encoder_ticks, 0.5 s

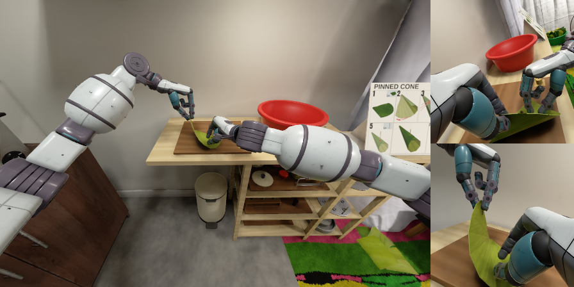R joints 107 43 -77 117 24 -51 86, 802 25 49, 34 47 -81, 89 10 44, 0, tips 21 43 153, 24 74 155, 8 54 93. L joints 104 34 -41 81 95 -81 -22, 849 113 138, -9 -27 -96, -45 87 -21, 0, tips 22 -49 153, 25 -65 155, 9 -55 79. Torso joints 277. Base. Head 0 36. Camera 266 0 403, 81 0 -58, 0 -100 0
3268,2543,1175,3378,2317,1471,3022,0,21,43,153,24,74,155,8,54,93,3229,2436,1584,2974,3129,1126,1800,0,22,-49,153,25,-65,155,9,-55,79,277,0,0,2048,2048,2452

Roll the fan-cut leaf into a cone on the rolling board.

3253,2542,1176,3376,2302,1477,3025,1,21,42,154,24,74,155,9,55,93,3347,2345,1469,2877,3046,988,1818,0,24,-58,151,26,-58,153,9,-55,79,277,0,0,2048,2048,2452
